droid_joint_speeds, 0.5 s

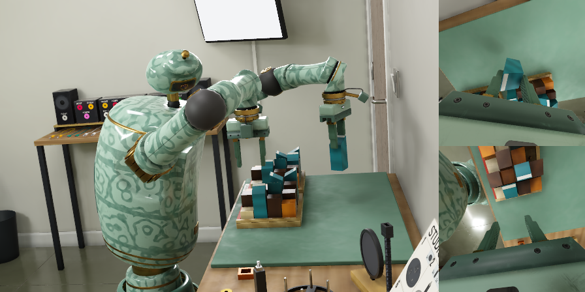R joints 143 40 -96 128 -90 106 -39, 373 -135 215, 0 1 -100, 100 1 0, 54. L joints 128 7 -99 60 151 -117 64, 609 42 213, 2 0 -100, -46 -89 -1, 37. Torso joints 188. Base. Camera 608 -1713 638, -19 95 -23, 98 17 -10

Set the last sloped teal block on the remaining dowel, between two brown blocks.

[0.07, 0.38, -0.08, 0.19, -0.09, 0.13, -0.24, 0.51, 0.48, 0.13, -0.18, 0.90, 0.23, 0.45, 1.08, 1.00, -0.007, 0.000, 0.000, 0.000]
